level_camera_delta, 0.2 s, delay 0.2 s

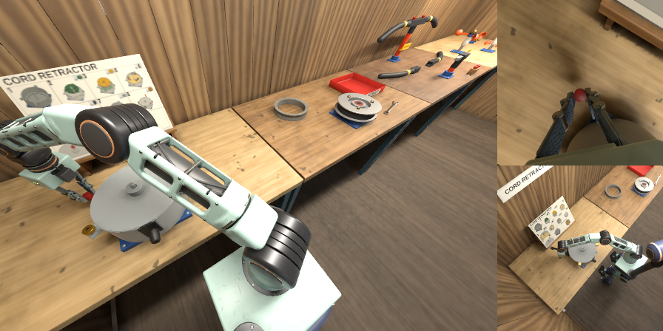R -605 539 311, -14 99 4, 23 -1 97, 26. Base. Camera 1461, 0 77 64, 100 0 0

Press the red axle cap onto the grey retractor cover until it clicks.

R539419497500480499489 B500500500
